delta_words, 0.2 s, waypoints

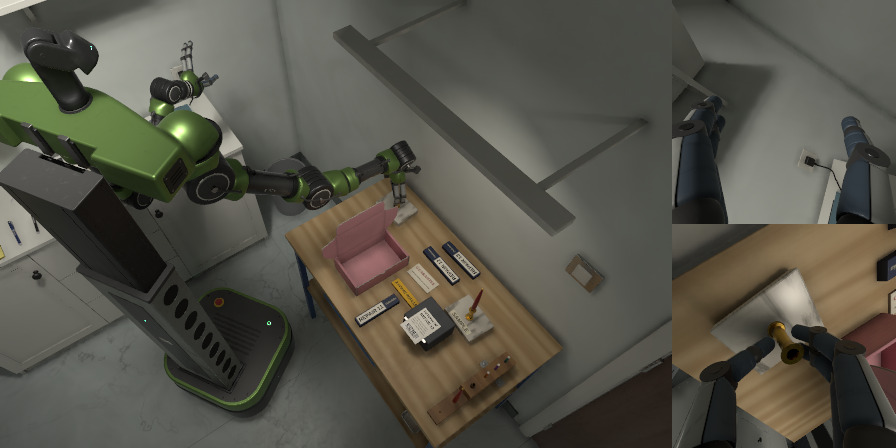R 157 1396 1034, 5 95 -30, 18 -30 -94, 19, tips 0 -19 145, 12 17 147, -12 18 147. L -533 1056 1412, 16 -2 99, 42 90 -5, 126, tips 0 75 145, 12 -74 147, -12 -74 147. Base. Camera 1467, -4 83 55, 100 5 0

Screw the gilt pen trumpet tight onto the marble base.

R left 1 up 1 near 1 ccw 37 open 1t500500500m500500499 L right 0 B500500500
